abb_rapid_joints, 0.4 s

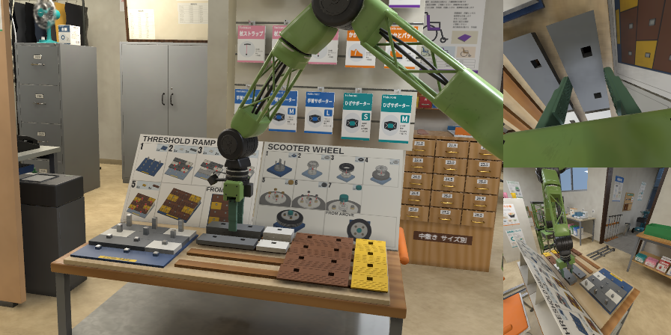R joints 16 48 99 0 32 -17, 858 -235 43, 0 0 -100, 1 -100 0, 55. Torso joints 586. Base. Camera 491 1097 478, 23 -95 -19, -97 -24 3
MoveAbsJ [16.5,48.5,99.2,0.3,32.4,-17.2], vmax, fine, tool0;
g_MoveTo 55.4;
Set_torso [586.0];
Set_base [0.0,0.0,0.0];

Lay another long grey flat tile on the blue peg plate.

MoveAbsJ [16.5,47.9,99.1,0.3,33.0,-17.6], vmax, fine, tool0;
g_MoveTo 45.6;
